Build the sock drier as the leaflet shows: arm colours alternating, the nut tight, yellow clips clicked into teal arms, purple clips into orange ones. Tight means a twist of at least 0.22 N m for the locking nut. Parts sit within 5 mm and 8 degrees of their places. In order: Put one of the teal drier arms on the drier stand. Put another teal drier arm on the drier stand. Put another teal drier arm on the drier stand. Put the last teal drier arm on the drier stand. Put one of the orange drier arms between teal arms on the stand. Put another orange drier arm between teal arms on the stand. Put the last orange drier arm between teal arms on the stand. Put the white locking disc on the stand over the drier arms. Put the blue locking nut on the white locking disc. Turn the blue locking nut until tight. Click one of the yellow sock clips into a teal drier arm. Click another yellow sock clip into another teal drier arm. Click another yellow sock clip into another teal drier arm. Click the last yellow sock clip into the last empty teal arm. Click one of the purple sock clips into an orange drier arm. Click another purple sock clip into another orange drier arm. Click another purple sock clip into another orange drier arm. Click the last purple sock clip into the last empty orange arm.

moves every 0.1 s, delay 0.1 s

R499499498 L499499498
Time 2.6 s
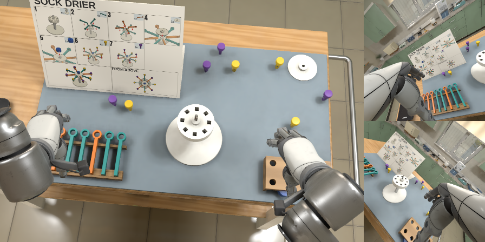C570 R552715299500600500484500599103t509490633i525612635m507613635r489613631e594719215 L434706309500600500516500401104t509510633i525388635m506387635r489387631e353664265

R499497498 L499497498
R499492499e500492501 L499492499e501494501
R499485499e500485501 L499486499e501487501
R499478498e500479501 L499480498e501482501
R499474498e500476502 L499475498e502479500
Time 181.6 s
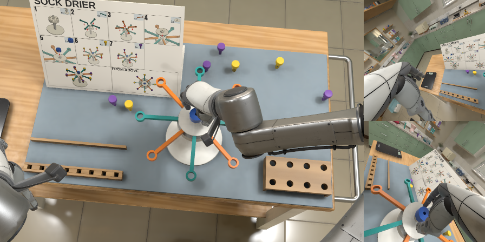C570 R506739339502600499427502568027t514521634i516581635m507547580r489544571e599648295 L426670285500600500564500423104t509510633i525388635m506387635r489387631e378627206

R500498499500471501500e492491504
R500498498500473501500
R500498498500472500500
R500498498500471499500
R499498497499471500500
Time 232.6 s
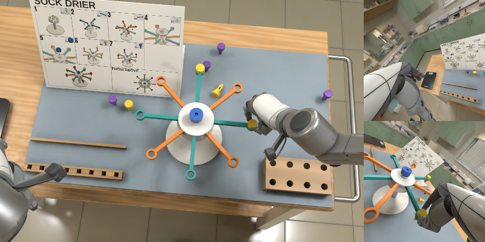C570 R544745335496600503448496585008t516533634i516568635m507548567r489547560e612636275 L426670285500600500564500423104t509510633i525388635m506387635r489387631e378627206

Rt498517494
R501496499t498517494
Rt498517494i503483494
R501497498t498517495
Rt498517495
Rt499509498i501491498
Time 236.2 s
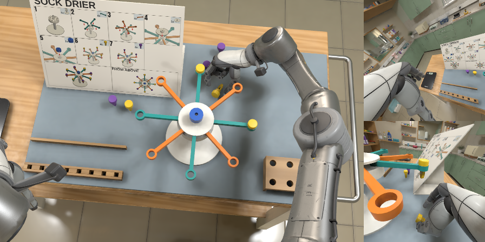C570 R525776377479590461412500548024t514522634i516579635m507547580r489543571e571698309 L426670285500600500564500423104t509510633i525388635m506387635r489387631e378627206

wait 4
R498503495
R497507493
R497510493
R498511494
R499511495
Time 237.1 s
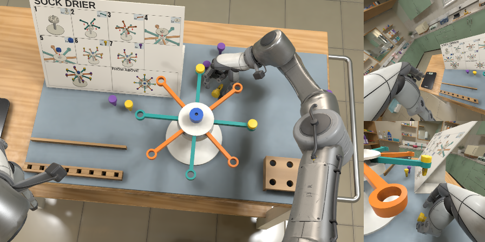C570 R524779376479590461412500548024t514522634i516579635m507547580r489543571e571700308 L426670285500600500564500423104t509510633i525388635m506387635r489387631e378627206

R499508497
R499504497
hold
hold
hold
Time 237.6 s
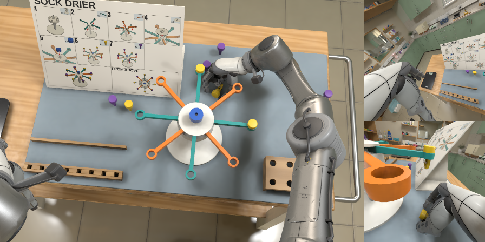C570 R524784375479590461412500548024t514522634i516579635m507547580r489543571e569703308 L426670285500600500564500423104t509510633i525388635m506387635r489387631e378627206

Rt501503500i500497500
Rt501504500i500496500
Rt501504500i500496500
Rt501504500i500495500
Ri500495500
Rt501503500i500495500
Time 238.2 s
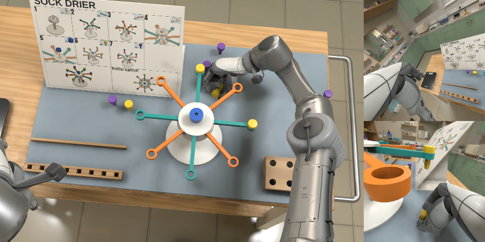C570 R524783375479590461412500548017t515527634i517574635m507547580r489543571e569703308 L426670285500600500564500423104t509510633i525388635m506387635r489387631e378627206

Rt501503500i500495500
Ri500495500
Rt500503500i500495500
Rt500503500i500495500
R502494498t500502500i500497499
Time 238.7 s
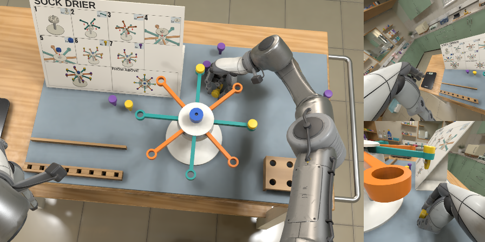C570 R524783375479590461412500548011t515530634i517568636m507547580r489543571e569703308 L426670285500600500564500423104t509510633i525388635m506387635r489387631e378627206

R505487499t500507498i501492497m500500498r500501498
R513483497t501513496i502487495m500500496r500500497
R525484494500502501500t501514496r500500497
R536489491500505501500t501515496i502488496m500500497r500500497
R544494487500506500500t501514496m500500497r500500497e531486489
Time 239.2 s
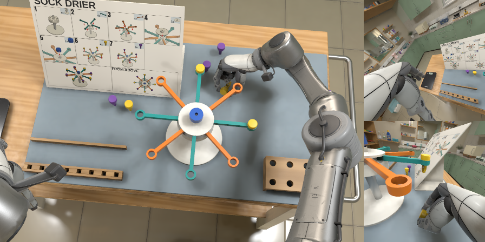C570 R531778374478590462413500550009t515531634i517566635m507547577r489543568e576698307 L425670285500600500564500423104t509510633i525388635m506387635r489387631e378627206

R548497485500507500500t501514496m500500497r500500497
R549498485500507500500t501514496m500500497r500501497
R548499485500507500500t501514496m500500497r500501497
R547499486500507500500t501514496i502487496m500500497r500501497
R540502488500506500500t501514496m500500497r500501497
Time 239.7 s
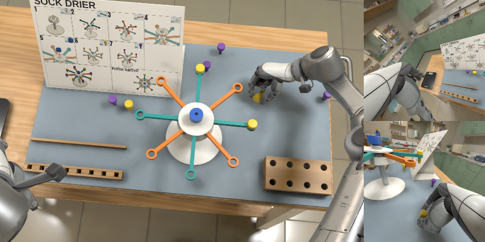C570 R557777368474590465420500560009t515531634i517566635m507548572r489544563e594690299 L426670285500600500564500423104t509510633i525388635m506387635r489387631e377627206

R530508490500504500500t501514496m500500497
R518513493t501513496m500500497r500501499
R507514496t501513497m500501498r500501499
R501509498t501513497
R499503498t501513497m500501499
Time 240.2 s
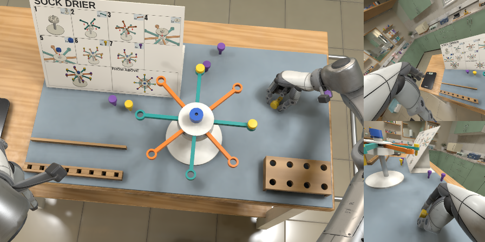C570 R568783365472590466423500564009t515531634i517566635m507548568r489546560e598694294 L426670285500600500564500423104t509510633i525388635m506387635r489387631e377627206

Rt501514496
Rt501514496
Rt501514496
R500499498500501500500t500507498i501493498
Rt500499500i500499500
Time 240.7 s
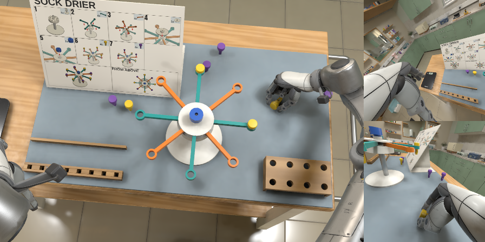C570 R568783365472590467423500564010t515532634i517566635m507549567r489546560e598695294 L426669285500600500564500423104t509510633i525388635m506387635r489387631e377627206

Ri500501500
hold
Rt500500499i500501500
Rt500499500i500501500
Rt499495500i500505500m500500501r500500501
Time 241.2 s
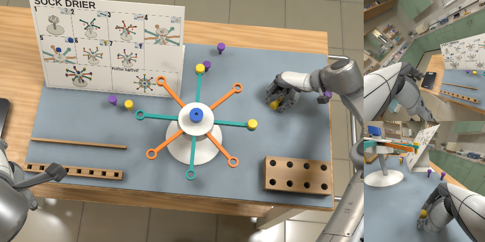C570 R568783365472590467424500565013t515529634i517568635m507549567r489546560e598695294 L426670285500600500564500423104t509510633i525388635m506387635r489387631e377627206

Rt499492500i500510500m500500502r500498505
Rt499493500i500510500m500498508r500499506
Rm500499509r500499506
Rm500498508r500499506
Rm499500505
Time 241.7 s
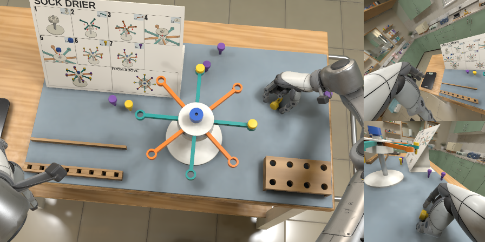C570 R568783365472590467424500565025t514522634i517579635m507547576r489545567e598695294 L426670285500600500564500423104t509510633i525388635m506387635r489387631e377627206

R500498498503500498500r500499503
R499498497508500494500m500501502r500500502
R498497495514500488500i499500500m500500501
R496496494519500484500
R496496493522500482500
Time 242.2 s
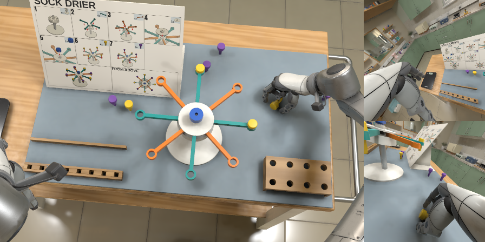C570 R568784365483597480424500565026t514521634i516580635m507547580r489544571e603687292 L426670285500600500564500423104t509510633i525388635m506387635r489387631e377627206

R496498493523500481500
R496499493523500481500
R496500494523500481500
R497501494523500480500
R497501494524500480500
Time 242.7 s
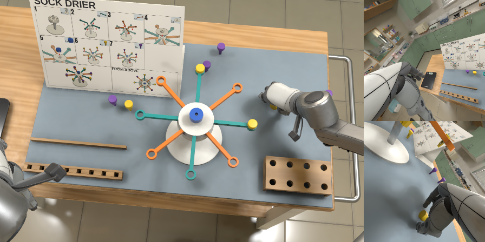C570 R567783364518596521424500565026t514521634i516580635m507547580r489544571e614678282 L425670285500600500564500423104t509510633i525388635m506387635r489387631e378627206

R497502495522500483500
R498502496517500486500e500524493
R499501497511500491500e498515498
R499500498505499496500
hold
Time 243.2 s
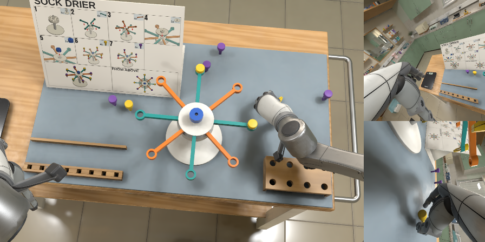C570 R567783364540578548424499565026t514521634i516580635m507547580r489544571e617689276 L426670285500600500564500423104t509510633i525388635m506387635r489387631e378627206

hold
hold
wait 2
R499499500
hold
R500499499
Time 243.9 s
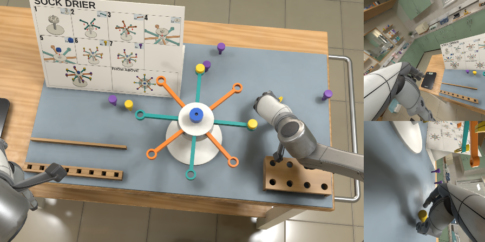C570 R567784364540578548423500564026t514521634i516580635m507547580r489544571e617689276 L426670285500600500564500423104t509510633i525388635m506387635r489387631e378627206

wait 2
Rt500501500i500498500
Rt501504500i500495500
hold
Rt501504500i500495500
Rt500503500i500495500
Rt500503501i500495500
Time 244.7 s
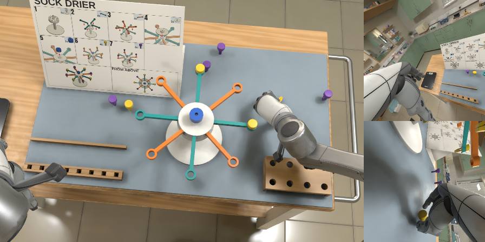C570 R567784364540578548423500564020t514525634i516575635m507547580r489544571e616690276 L426670285500600500564500423104t509510633i525388635m506387635r489387631e378627206

Rt500503501i500495500
Rt500504500i500495500
Rt501506500i500495500
Rt501506500i500494500
Rt500500499i500496500
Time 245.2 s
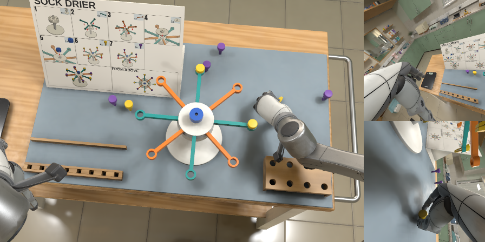C570 R567784364540578548423500564011t515530634i517569636m507547580r489544571e616690276 L426670285500600500564500423104t509510633i525388635m506387635r489387631e378627206

Rt500506498i501493498r500500499
Rt501513496i502487495m500500497r500500497
Rt502519495i503484494
R500497498t502519495m500500496r500500497
R500491498t502519495m500500497r500500497
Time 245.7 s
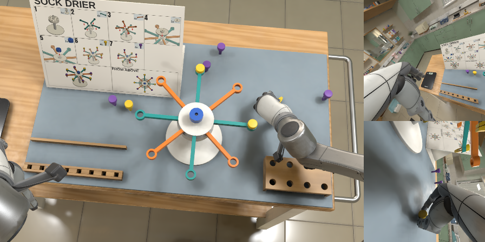C570 R567784364540578548423500564009t515530634i517565635m507547578r489544569e616690276 L426670285500600500564500423104t509510633i525388635m506387635r489387631e378627206

R500483499t502518495i502485495m500500497r500500497
R499475499t502518495m500500497r500500497
R499469498500501500500t502518495m500500497r500501497
R495460498499501501500t501518495m500500497r500501497
R490450497497502503500t502518495m500500497r500501497
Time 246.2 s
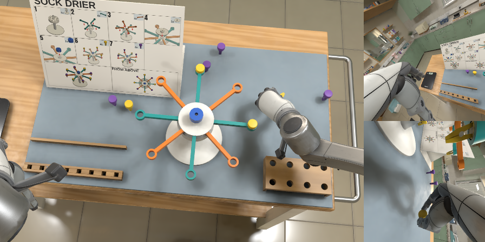C570 R567774364540578548423499564009t515531634i517566635m507547573r489544565e617680278 L426670285500600500564500423104t509510633i525388635m506387635r489387631e378627206

R482445496495503505500t502518495m500500497r500501497
R474445494493504507500t502518495m500500497
R466449493490505510500t502518495m500501498r500501499
R460455491488506512500t502518495m500501498r500501499
R455461490487507514500t502518495m500501499
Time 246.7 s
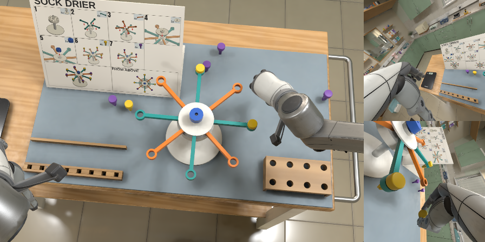C570 R555748362533587537427498569009t515531634i517566635m507548569r489546561e610648283 L426670285500600500564500423104t509510633i525388635m506387635r489387631e378627206

R452466489487508516500t502518495
R450471488487508517500t502518495
R449476487487508518500t502517495
R448481487487508519500t502517495
R446483487488508519500t502517495e498545514
